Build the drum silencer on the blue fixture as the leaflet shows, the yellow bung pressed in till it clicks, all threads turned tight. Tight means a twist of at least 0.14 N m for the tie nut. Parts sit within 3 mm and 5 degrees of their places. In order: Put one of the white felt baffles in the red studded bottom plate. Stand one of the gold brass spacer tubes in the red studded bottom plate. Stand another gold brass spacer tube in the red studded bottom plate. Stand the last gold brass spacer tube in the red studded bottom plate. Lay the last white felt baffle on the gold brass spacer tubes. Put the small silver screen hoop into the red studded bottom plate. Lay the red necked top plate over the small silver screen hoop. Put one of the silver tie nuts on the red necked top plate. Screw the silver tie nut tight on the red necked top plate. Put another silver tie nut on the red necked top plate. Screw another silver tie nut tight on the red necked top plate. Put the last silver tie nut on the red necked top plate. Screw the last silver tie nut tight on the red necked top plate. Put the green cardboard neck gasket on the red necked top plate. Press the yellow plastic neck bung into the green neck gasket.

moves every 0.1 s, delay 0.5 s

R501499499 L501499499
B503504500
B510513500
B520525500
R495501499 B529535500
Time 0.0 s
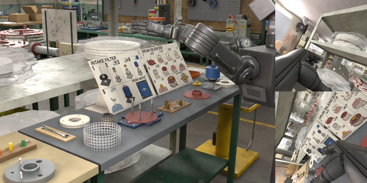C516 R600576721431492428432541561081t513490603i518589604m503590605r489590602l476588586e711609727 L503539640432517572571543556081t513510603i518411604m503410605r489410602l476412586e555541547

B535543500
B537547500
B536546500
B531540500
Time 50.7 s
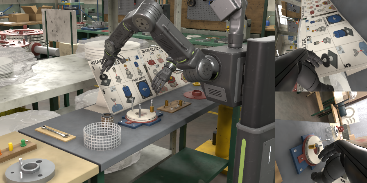C516 R528623679458590514467499406035t512515605i517563606m503563605r490564602l477566592e612603727 L458595666446583514475500403056t513495604i518426606m503426605r490426602l477424592e509523582

hold
hold
hold
hold
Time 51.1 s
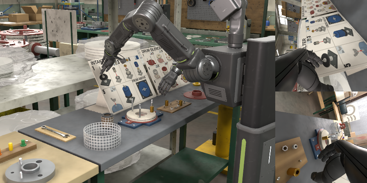C516 R537632695459590515465500407035t512515605i517563606m503563605r490564602l477566592e628607731 L458595666446583514475500403056t513495604i518426606m503426605r490426602l477424591e509523582

hold
R501510500
R501520500
R501526499
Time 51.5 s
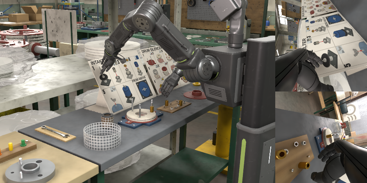C516 R540634698459590516464500407035t512515605i517563606m503563605r490564602l477566592e634608732 L458595666446583514476500403056t513495604i518426606m503426605r490426602l477424592e509523582

R501525499
R501521499
R501518500
R501512500
hold
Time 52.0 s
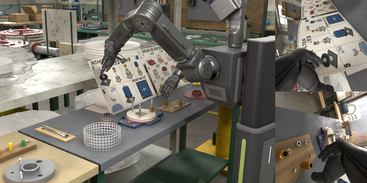C516 R540638699459590516464500407035t512515605i517563606m503563605r490564602l477566592e634609731 L458595666446583514476500403056t513495604i518426606m503426605r490426602l477424591e509523582

hold
hold
Rt500503500i500496500m500497500r500497500l500498500
Rt500509500i500491500m500491500r500491500l500493500
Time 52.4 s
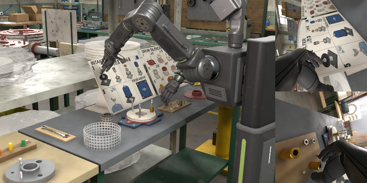C516 R540645698459590516464500407035t512515605i517563606m503563605r490564602l477566592e635612730 L458595666446583514476500403056t513495604i518426606m503426605r490426602l477424591e509523582

Rt500503500i500498500m500499500r500493500
Rt501508499i500496499m500498499r500494500l500493500
Rt500503500i500495500m500495500r500497500l500498500
Rt500504500i500495500m500495500r500497500l500496500
Rt500502500i500497500m500495500
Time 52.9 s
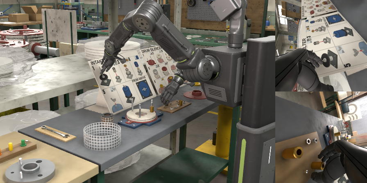C516 R540646698459590516464500407034t512516605i517562606m503563605r490563602l477565592e635613730 L458595666446583514476500403056t513495604i518426606m503426605r490426602l477424591e509523582

Rt500504499i500497499m500499499
Rt500501500i500497500m500498500r500497500l500497500
Rt500502500i500495500m500495500r500494500l500494500
Rt500499500i500501500m500496500l500494500
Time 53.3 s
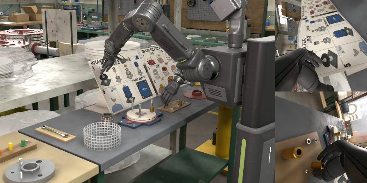C516 R540646698459590516464500407020t513524604i517556605m503557605r490555602l477557592e635613730 L458595666446583514476500403056t513495604i518426606m503426605r490426602l477424591e509523582

Rr500494500l500494500
Rt500506498i500497499m500500499r500497500l500497500
Rt501512497i500493498m500499499
Rt500507498i500495499m500500499
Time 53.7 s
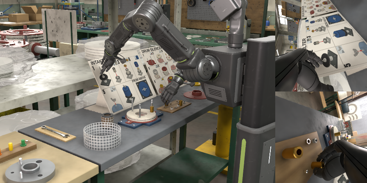C516 R540646699459590516464500407014t513526604i518552605m503553605r490552602l477554592e635613730 L458595666446583514476500403056t513495604i518426606m503426605r490426602l477424591e509523582

Rt500506499m500498499
Rt500507498i500495499m500497499
Rt501508498
Rt501509498i499494498
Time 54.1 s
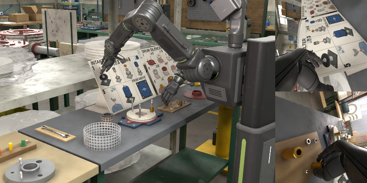C516 R540646699459590516464500407014t513525604i518552605m503551605r490545603l476547592e635613730 L458595666446583514476500403056t513495604i518426606m503426605r490426602l477424591e509523582

Rm500496499
hold
R501498499t501510497i500494498
R501492499
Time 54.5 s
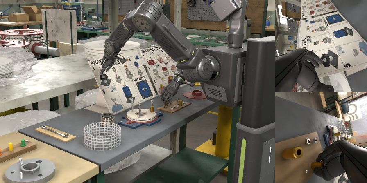C516 R540646698459590516464500407012t513527604i518550605m503552605r490545603l476547592e635613730 L458595666446583514476500403056t513495604i518426606m503426605r490426602l477424591e509523582

R500483499
R496473495t501511497
R489465488500499500500i499493498m501496498
R478462476500497500500
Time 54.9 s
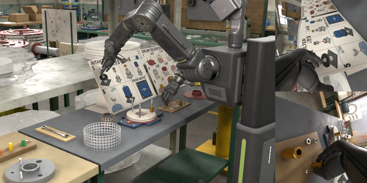C516 R540646699459590516464500407011t513527604i517550605m503551605r490545603l476547592e635613730 L458595666446583514476500403056t513495604i518426606m503426605r490426602l477424592e509523582

R467461464500495500500e451483496
R460464455500494500500e442482491
R458466448500493501500t501512496
R459468444500493501500
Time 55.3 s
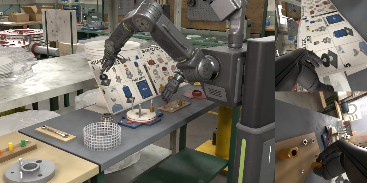C516 R540643698459590516464500407011t513527604i518550605m503551605r490545603l476547592e634612730 L458595666446583514476500403056t513495604i518426606m503426605r490426602l477424592e509523582

R461468441500493501500
R463471439500493501500i500492497m500495498
R465476436500493501500
R468485433500493501500e448479465
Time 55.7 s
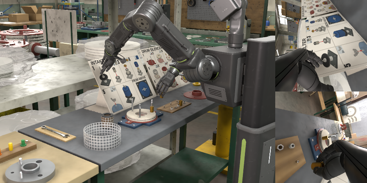C516 R531631690459590514468500405011t513527604i517550605m504551605r490545603l476547592e622607730 L458595666446583514476500403056t513495604i518426606m503426605r490426602l477424591e509523582

R471494431500494501500e453472466
R475502431500494501500e458463468
R479506435499494501500e462461468
R484507445499495501500e470467471
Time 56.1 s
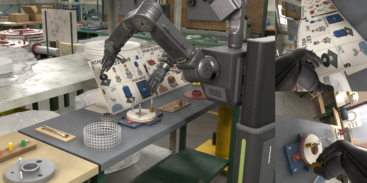C516 R518621672458590511475500403010t513528604i518550605m504551605r490545603l476547592e603601723 L458595666446583514476500403056t513495604i518426606m503426605r490426602l477424591e509523582

R488506457e478479475
R494504473500498501500
hold
hold
